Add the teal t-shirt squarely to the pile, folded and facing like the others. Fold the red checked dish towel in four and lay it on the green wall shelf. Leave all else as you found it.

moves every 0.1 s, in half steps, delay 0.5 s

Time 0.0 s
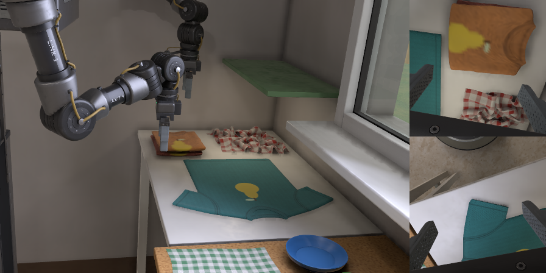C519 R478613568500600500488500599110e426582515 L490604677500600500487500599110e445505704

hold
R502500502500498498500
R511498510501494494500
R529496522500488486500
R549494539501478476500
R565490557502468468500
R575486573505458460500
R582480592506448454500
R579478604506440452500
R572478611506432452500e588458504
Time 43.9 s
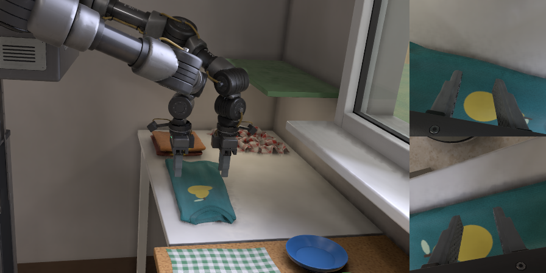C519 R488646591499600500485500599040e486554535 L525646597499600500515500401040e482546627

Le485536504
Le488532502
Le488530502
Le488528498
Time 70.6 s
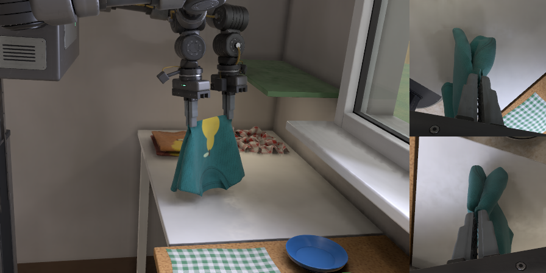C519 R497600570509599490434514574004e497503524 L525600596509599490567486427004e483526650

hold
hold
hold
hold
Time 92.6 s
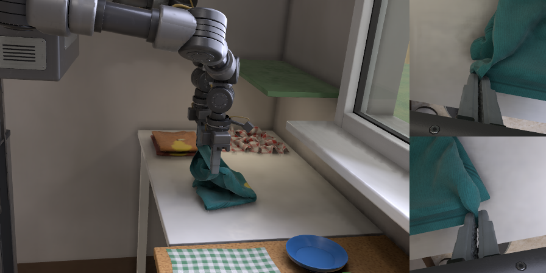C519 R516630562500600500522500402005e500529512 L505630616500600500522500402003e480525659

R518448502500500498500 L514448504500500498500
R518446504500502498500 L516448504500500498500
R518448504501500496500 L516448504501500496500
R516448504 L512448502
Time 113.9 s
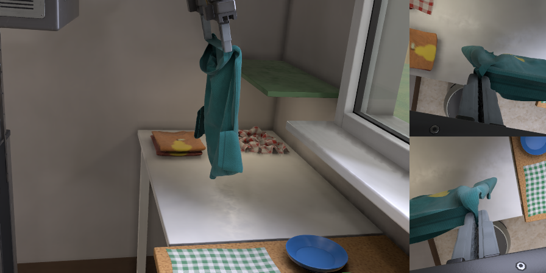C519 R519544563525597505522500402005e495455503 L507544616525597506522500403003e468444660

R561516512504500484500 L559516514502500484500e515538506
R553518511502500486500 L553518513502500484500e515540508
R543522510502500486500 L545520512504500486500
R537524511504500486500 L537524509504500488500
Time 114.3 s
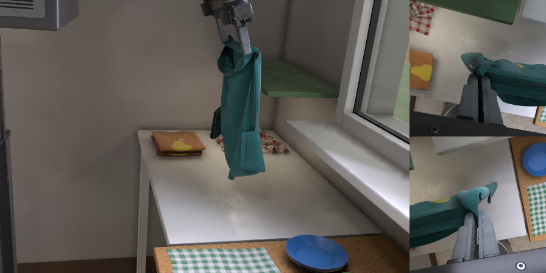C519 R532545566534594507522499402005e496457505 L520545619534594508522500403003e470447659

R529536508504500488500 L529536506503500490500
R526546503503500490500 L526548503501500490500
R520560503501500492500 L522558503501500490500e515560508
R518564504501500492500 L518564504501500492500e515570512
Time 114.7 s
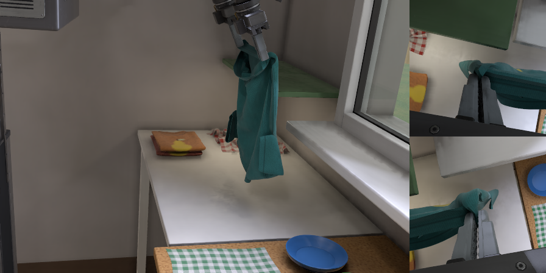C519 R544549568543590509522499403005e497462508 L531549621543590510522500403003e473454659

R511566506 L509566505
R506562501e505540511 L503562505501500496500
R500562498 L500562500
R498560498 L498562498
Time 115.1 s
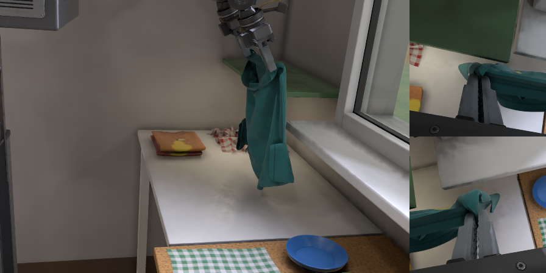C519 R550558569550586511522500402005e499470510 L538558623550586511522500402003e477464659

R496560497 L498560498e506556501
R498560498 L500560500e503562506
R500562500 L500562502
R500560502 L498560502
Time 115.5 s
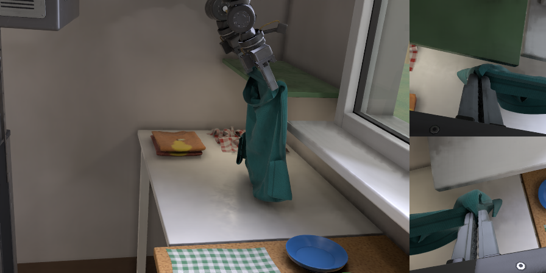C519 R552570570552585511522499403005e500477512 L540570624552585512522500402003e479473659

R494562499 L492560499
R488558496e497560492 L490558497
R485558494e497558492 L486558496
R483558494e497548495 L482558496e494552501
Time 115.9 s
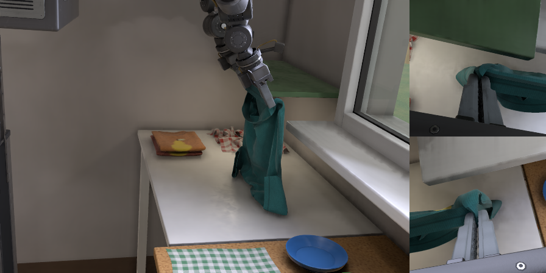C519 R552582570551585511522499403005e500486513 L540582623552585512522500402003e480484659

R476554495500500502500e496536501 L475554495499500504500e491554509
R469546494499502506500e496526501 L468546496499500506500
R463544493497500506500 L462544495499500508500
R461544491497500508500 L461542491499500508500
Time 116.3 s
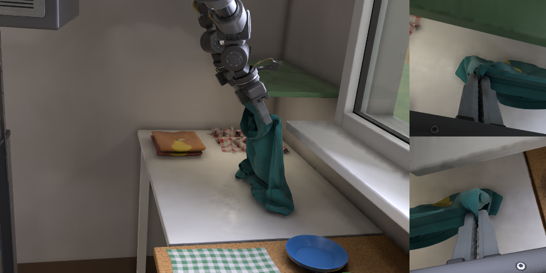C519 R550594570551585511522499403005e500496514 L538594623552585512522500402003e481494658

R463542489499500508500 L463542491499500508500
R463542489499500508500 L463542491497500506500
R463542491499500508500 L463542491497500508500
R463542493497500508500 L463542493499500508500
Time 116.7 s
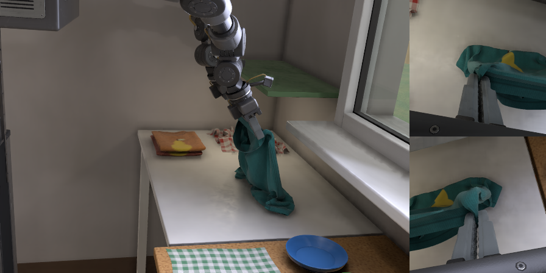C519 R545605569549586511522500402005e499504514 L533605622550586511522500402003e479503659

R461542491497502508500e491534493 L461542493499500508500
R459542490497500508500e490542486 L461542491499500508500
R461540489499500508500 L461540491499500508500
R461540491499500508500 L461540491499500508500
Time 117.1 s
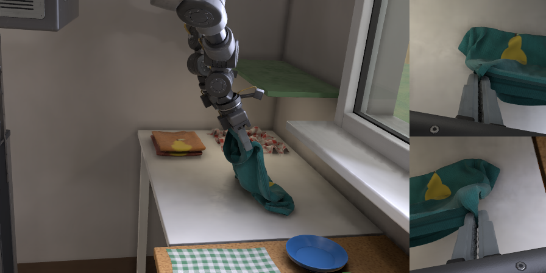C519 R538614567545589510522500403005e498510513 L526613620546588510522500402003e478509658

R463540491499500508500 L459540492499498508500
R459540490497500508500 L459540492497498508500
R459540490497500508500 L459540492497500508500
R459538490497500508500 L461538493499500508500
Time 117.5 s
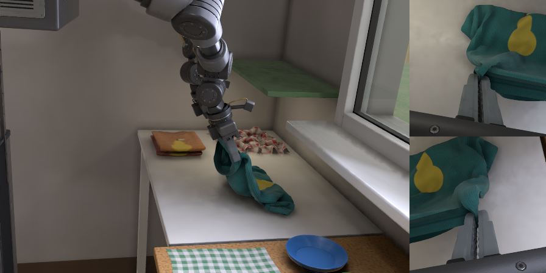C519 R530622565540591509522499403005e497517512 L518622618541591509522500402003e477515658

R461538491499500508500 L459538490499500508500
R459540490499500508500 L457540488499500508500
R457540488499502508500 L457540490499500508500e479540503
R457540490497500508500 L457538490499500508500
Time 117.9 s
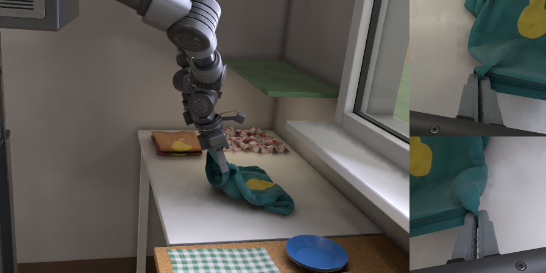C519 R521631563534594507522499403005e494524511 L509631617535593508522500403003e475522657

R457536490497500506500 L459536492499500508500
R455536490497500508500 L457536490497500508500
R457536488499500508500 L455536490497500508500
R457536488499500508500e482536487 L457534490499500506500
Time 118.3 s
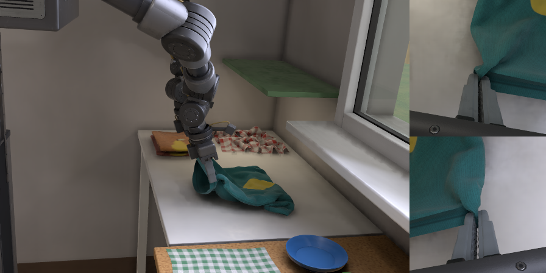C519 R513639561529595507522500402005e492530511 L501639614530595507522500403003e472529656

R455534490497500508500e480536487 L455534490499500508500
R453532490497500508500e481532491 L455532490499500508500
R453528490497500508500e485522494 L453530490499500508500
R455526490499500508500e488520496 L453526490499500508500
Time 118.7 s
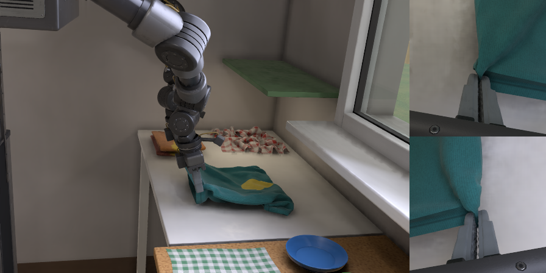C519 R505645560525597505522499402005e490534511 L493645613525597506522500403003e470534655

R469518492e492512499 L469516494
R488506496 L488506498
hold
R500500500
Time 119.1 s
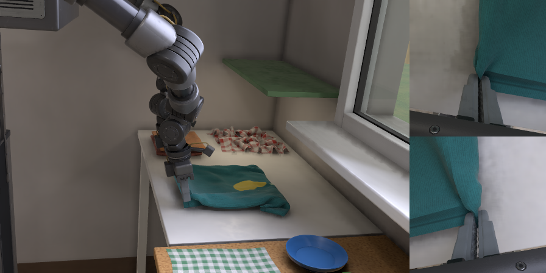C519 R497652558520598504522500403005e486540509 L485652611520598505522500402003e467539654

hold
hold
hold
hold
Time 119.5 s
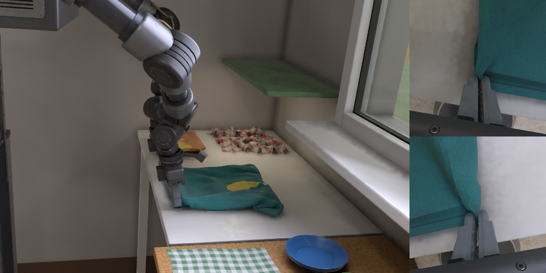C519 R491655557517598504522500403005e484543508 L479655610517598504522500403003e465542653

hold
R501498496500500500519 L497498504500500500521
R501494492500500500523 L497494508500500500525
R499480490 L495480507
R497462494500502500518 L495462505498498500520
R501444494499512504500 L497442506495488503500
R505436493501522508510 L501436510495478505510
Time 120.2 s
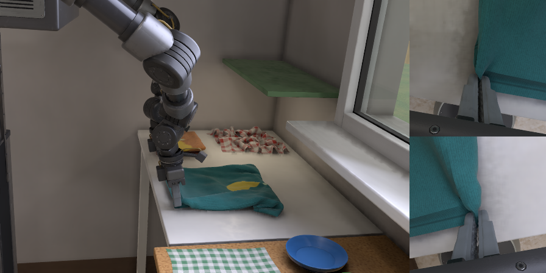C519 R491655557517598504522500403005e484543509 L479655610517598504522500402003e465542653

R513452494501526506500 L507452509495476505500
R517476496501524504500 L515476510497476504500
R522488499504524503500 L520488513498476502500
R527488498504526503500 L524488515498474500500
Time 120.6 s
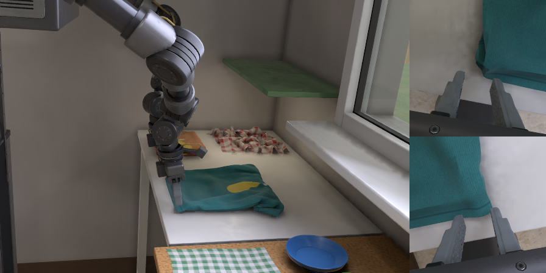C519 R491650555517598504521500402034e486541506 L478650611517598504523500403034e466540656

R531486496504530503500 L526486518496470499500e502488512
R533486496504534501500 L528486518496466499500
R535484497504536501500 L530484518496464499500
R537484497504538503500 L530484518496464501500
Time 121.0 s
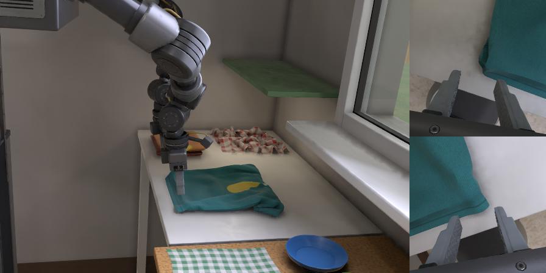C519 R494641554513599503502502400044e489536502 L481641614514599503541497409044e467535662

R539482497504538503500 L534482521494462501500
R541482497504540503500 L535482523494460499500
R541482497504542501500 L535482523496458499500
R539482497504542501500 L533482523496458499500
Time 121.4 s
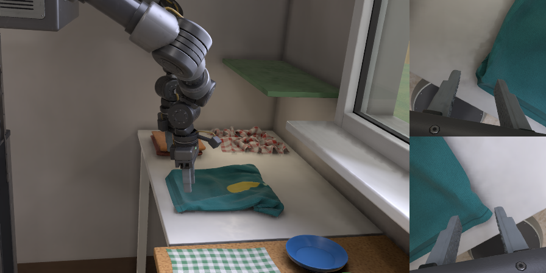C519 R501639553513599503480505402044e490535500 L486638617513599504561495421044e467533664

R539482495506540503500 L534482521494458499500
R541482495506540503500 L534482521496460499500
R541482495504540501500 L536482521496460499500
R537484497504538501500e505488509 L534482521496462499500
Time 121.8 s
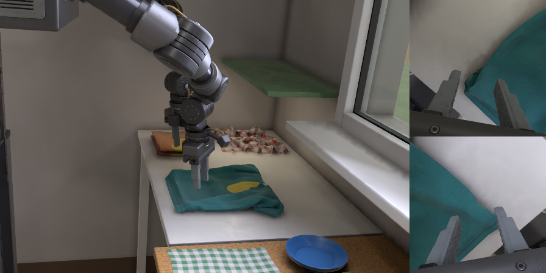C519 R508635553512599502457507410044e490534500 L492635621512599503578493437044e466531667

R534484499504536501500 L532484520496464499500
R534484499504534503500 L530484518494466499500
R531486498504532503500 L528486518496468499500
R529486496504530501500 L524488517496470499500
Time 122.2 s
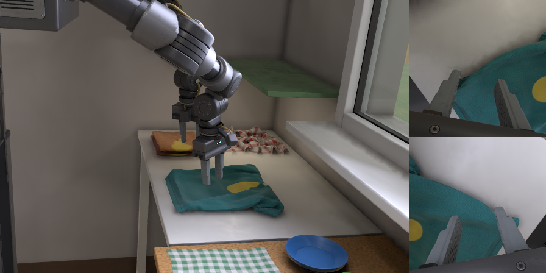C519 R516632552511599502433509426044e491533499 L499632625511599504592491462044e466530669

R525488497502526500500 L521488511496474499500
R522490499502522500500 L517490510498478500500
R514494502 L511494506
L506498503500496500500
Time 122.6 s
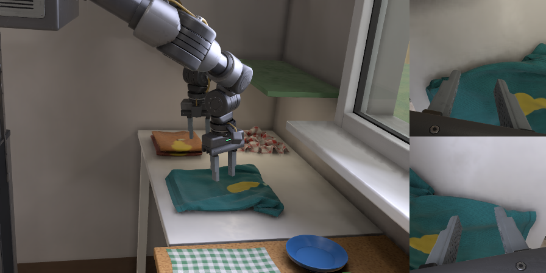C519 R523629551510599502417510445044e491532501 L505628629511599503599490487044e466529670

hold
hold
R498500498500502500500
hold
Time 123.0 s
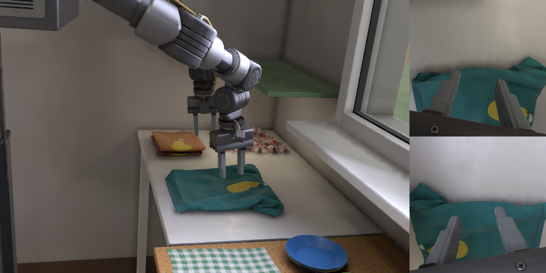C519 R528627551510599502408510461044e492531503 L510626632510599503599489504044e466528670

hold
hold
R513488512500504502495 L515488492500494502495
R523476525499508504500 L530478484497490504500
R532470535499512504500 L543470480497488506500
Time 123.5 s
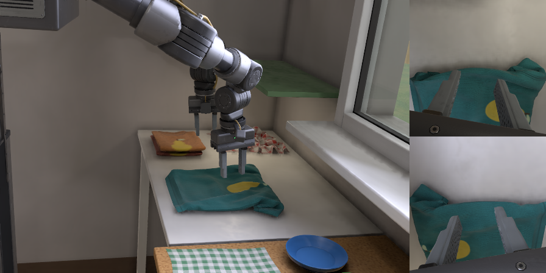C519 R528627551510599502408510461044e492531503 L510626632510599503599489504044e466528670

R530474532499512506500 L541474481499488506500
R530472532499512506500 L543472480499486504500
R528472530499512504500 L539472479497488504500
R521478523499510504500 L530476484497490504500
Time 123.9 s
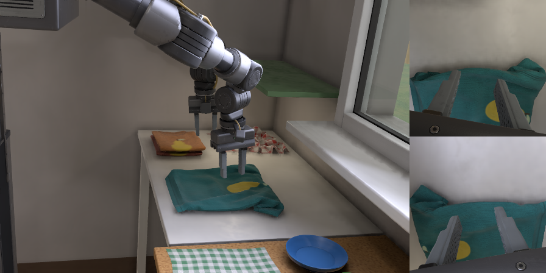C519 R528626551510600502408510463044e492530504 L510626632510599503599490506044e467528669

R516482518500508502500 L524482489499492504500
R512490518502506500500e482488562 L517488492500494502500
R512492516502506500500e481490554 L517488492500496502500
R513488510500504502500e484490544 L515490492500496502500
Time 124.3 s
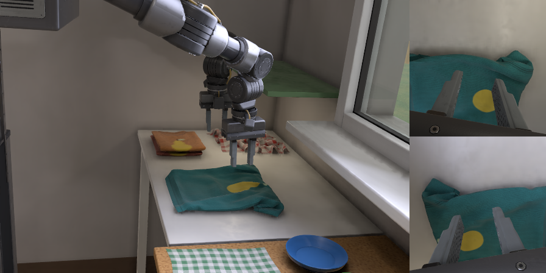C519 R536620559505600501404505471039e491524523 L520619627506600502599494516039e473524659

R507488505498502502500 L509494495
R502494500 L502498498
hold
hold
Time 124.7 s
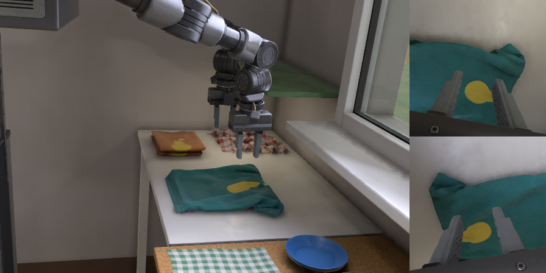C519 R538617562504600501403504476039e489522533 L524616625504600501598496520039e476522654

hold
hold
hold
R498502500
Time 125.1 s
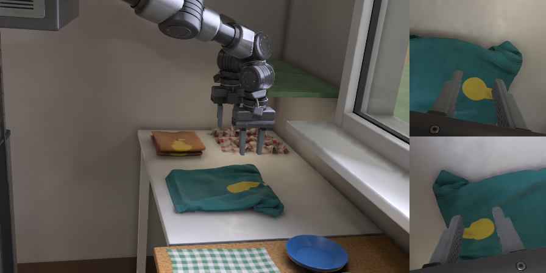C519 R540615564503600501403503478039e486521539 L526615624503600501597497522039e477521651

hold
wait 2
L500502500
R500510500e502510498 L500510500e501504504
R500524500e500524498 L498522500e501518504
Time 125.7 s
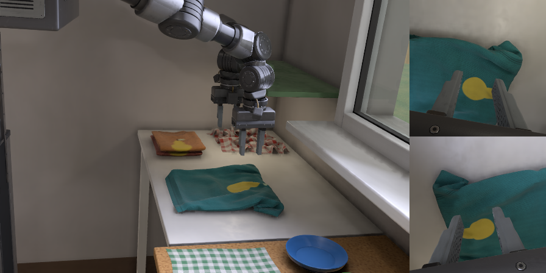C519 R540615564503600501403503478039e486521539 L526615624503600501597497522039e477521651

R498538500e500538500 L500536500e499536504
R500548500e495548503 L500550500e498546500
R500560500e493558507 L500560500e499554496
R502558500e493556505 L500558500e498554498
R500550500e498550502 L500550500e498550502
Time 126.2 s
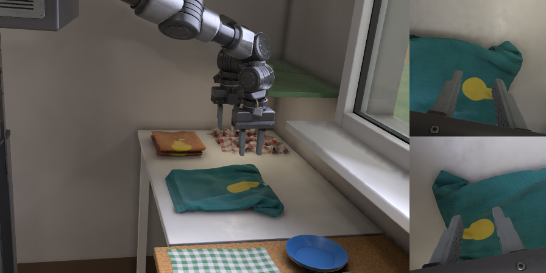C519 R540617564503600501403503478039e487523539 L526616624503600501597497522039e477523651

R500546500e500546500 L500546498e500546502
R500548498e500548500 L500548500e500548502
R500550500e500548500 L500550500e500550502
R500548500e500548500 L500548500e499548504
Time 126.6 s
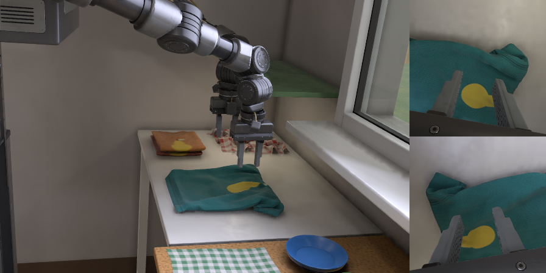C519 R540627564503600501403503478039e486534540 L526627624503600501597497522039e477533651

R500546500e500546500 L500546500e499548504
R500546500e500548500 L500546500e500548502
R500544500e502544498 L500544500e499546504
R500534500e507536493 L500534500e501540508
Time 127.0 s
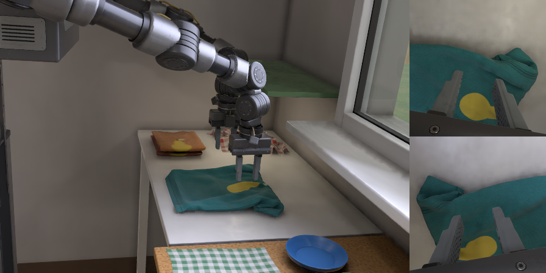C519 R540637564503600501403503478039e486544540 L526637624503600501597497522039e477543650

R502518498e507520493 L500518500
hold
hold
hold
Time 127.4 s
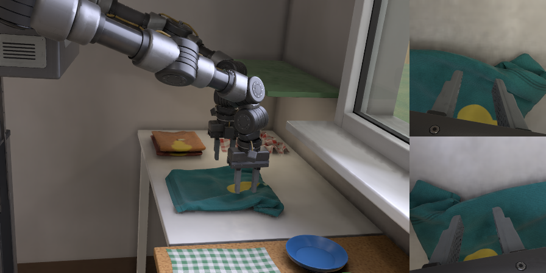C519 R540647564503600501403503478039e486553539 L526647624503600501597497522039e477553651

hold
hold
R500512502 L500510500
R498518502 L500518500
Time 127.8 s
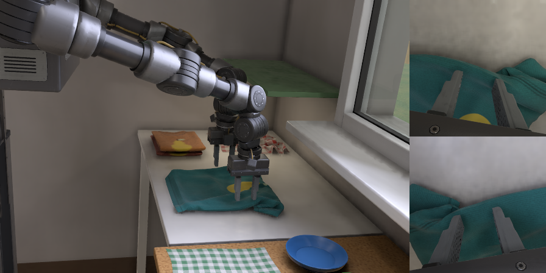C519 R540650564503600501403503478039e487556539 L527650624503600501597497522039e477556651

R498522502500500502500 L498524500498500502500
R502520500 L498524500
R500522502500500502500e499508496 L500524500
R498520500500500502500e510494485 L500522498500500502500
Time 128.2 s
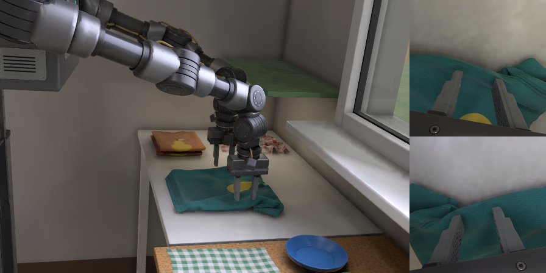C519 R540650564503600501403503478039e486556539 L526650624503600501597497522039e477556651

R496514497e512490485 L500522498
L500522498500500502500
hold
L498508500
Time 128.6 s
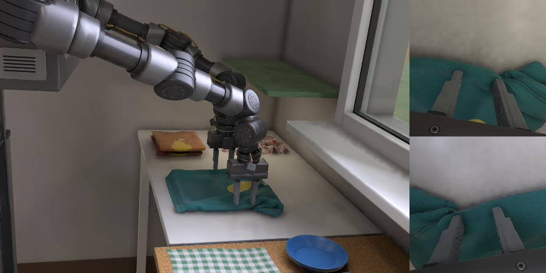C519 R540654564502600501402502478039e484559540 L526654624502600500597498522039e477558649

hold
hold
hold
hold
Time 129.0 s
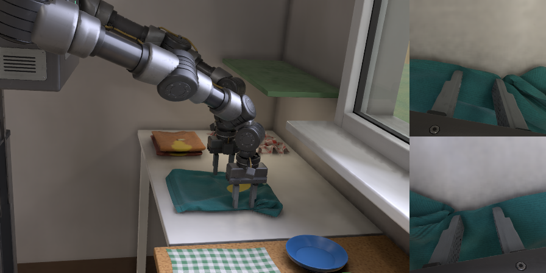C519 R539657564501600500402501478039e486558538 L527658624501600500597499522039e477560645

R500504498
R500508498500502498500
R500512498
R502512500500500498500
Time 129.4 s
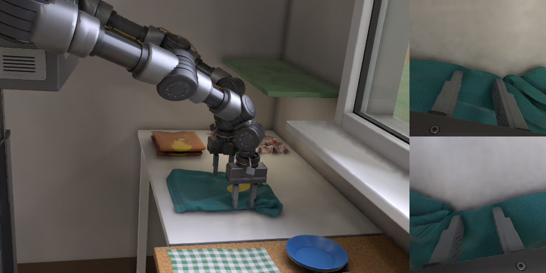C519 R539657564501600501402501478039e486558538 L527658624502600500597498522039e477560645

hold
hold
hold
hold
R500506500500500500493 L498508500497500504492
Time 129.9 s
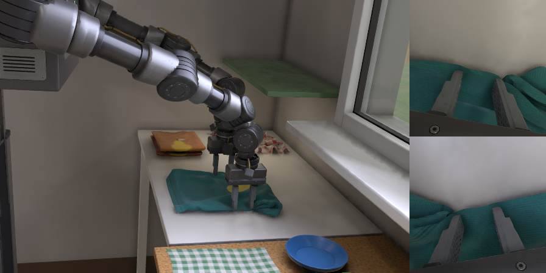C519 R539658564502600501402503479039e486559538 L527658624502600500597498522039e477560645

hold
hold
hold
R502506498500500500494 L498506500500502502495
hold
